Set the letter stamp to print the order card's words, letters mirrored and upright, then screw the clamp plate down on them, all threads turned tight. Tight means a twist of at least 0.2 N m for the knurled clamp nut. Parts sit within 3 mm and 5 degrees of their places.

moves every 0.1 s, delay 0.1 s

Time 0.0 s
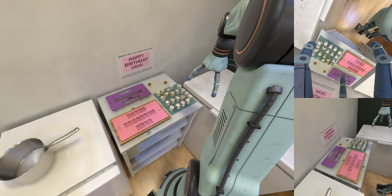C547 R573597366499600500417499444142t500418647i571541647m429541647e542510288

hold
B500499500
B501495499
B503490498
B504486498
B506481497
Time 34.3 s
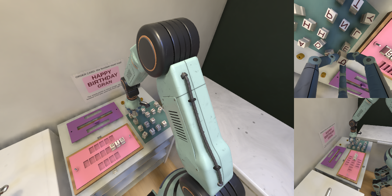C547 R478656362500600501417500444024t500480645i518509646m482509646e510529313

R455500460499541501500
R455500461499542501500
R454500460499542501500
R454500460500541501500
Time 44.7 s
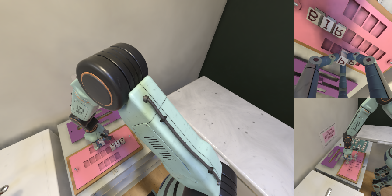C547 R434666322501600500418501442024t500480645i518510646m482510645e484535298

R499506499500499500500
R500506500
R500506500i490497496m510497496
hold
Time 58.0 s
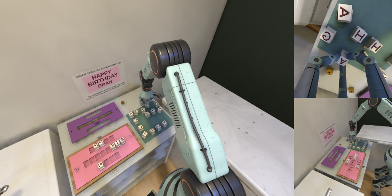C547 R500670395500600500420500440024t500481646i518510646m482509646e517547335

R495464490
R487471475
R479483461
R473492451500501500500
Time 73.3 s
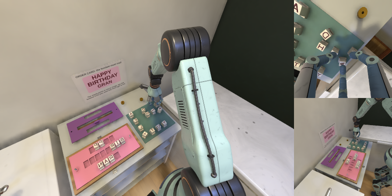C547 R513661391500600499579501562039t500473647i524514647m476514647e524538329

R506513509501503500500
R501508503
hold
hold
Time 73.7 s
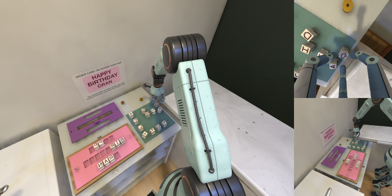C547 R517665397500600500582500557039t500473647i524514647m476514647e526543334

hold
hold
R501508500
R502516500t500506500i496497500m505497500
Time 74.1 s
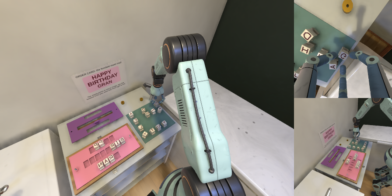C547 R517665397500600500582500557039t500473647i524514647m476514647e525542334

R502518500500501500500
R501515500t500506500i496497500m505497500
R500509500t500501499i499499499m502499499
Rt500505498i494497498m506497497
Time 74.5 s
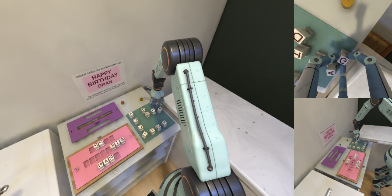C547 R517672397500600500583500556028t500479647i520511647m481511647e525546337

Rt500508497i490495496m510494496
Rt500509497i489494495m511494495
R500498500m511494495
R500490500
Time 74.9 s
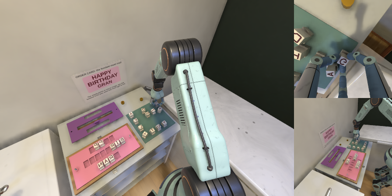C547 R517673397500600500583500556023t500482646i518510646m483509646e525547337

R500481499500499500500i490495496
R498470495500496500500t500506498m510495496
R494464490500490500500
R485470477500477500500t500505498i491496497m509496496
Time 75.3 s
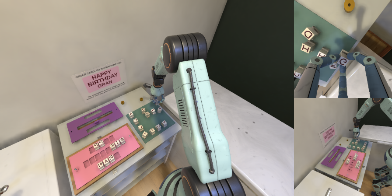C547 R516663396500600500580500560023t500482646i518510646m483509646e526542333

R477482463499464499500i492497497m508496496
R471493454499455499500t500504498i493497497m507497497
R469498451499452500500t500503498i494498497m506498497
R469500450499451500500t500503499i494498498m506498498
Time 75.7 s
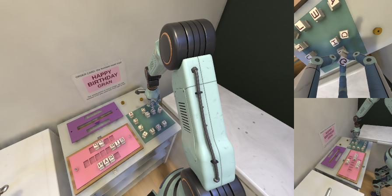C547 R506656379500600501535499593023t500482646i519510646m483510646e522531322

R469500451499450500500
R467501449499449500500t500505498i491496496m509496496
R468501449499450500500
R468500450499450500500i492496497
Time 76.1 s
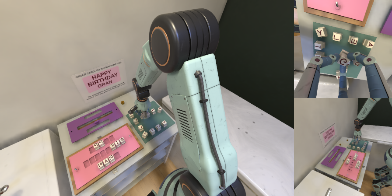C547 R492656357500600500462500592023t500482646i518510646m483510646e516524311

R468500451499450500500t500504498i493497497
R468500451499450500500
R468500449499449500500m508497497
R469500450499450500500
